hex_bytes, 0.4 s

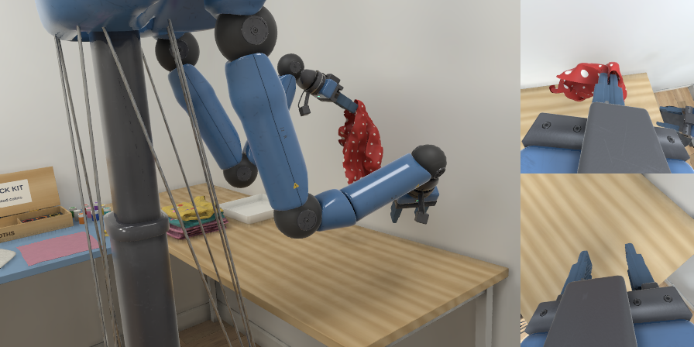R 346 380 1184, -2 74 67, 100 0 4, 51. L 261 117 1428, 79 57 24, 30 0 -95, 2. Base. Camera 1368, -1 20 98, 100 7 0

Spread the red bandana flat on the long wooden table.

81D7548907D088183E73E8E57917387C48ED824FFF800800800
